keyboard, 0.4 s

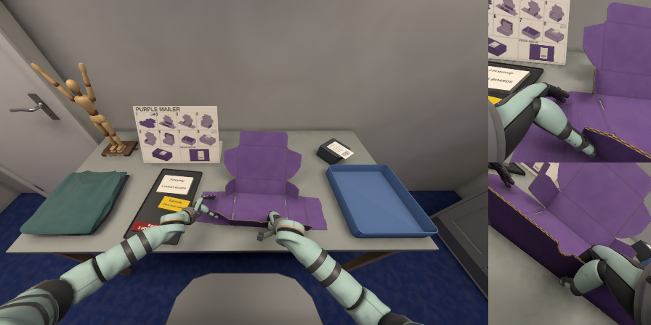R 100 671 259, -17 98 -3, 9 5 100, 0, tips 13 32 103, 17 42 104, 4 43 103. L -125 656 339, 75 64 17, 29 -9 -95, 81, tips 13 12 103, 18 -90 104, 3 -90 105. Base. Head 0 45. Camera 685, 0 74 67, 100 0 0

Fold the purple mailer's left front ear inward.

L> d37 r5 w18 i5 e11 j2 thumb 0 -1 0
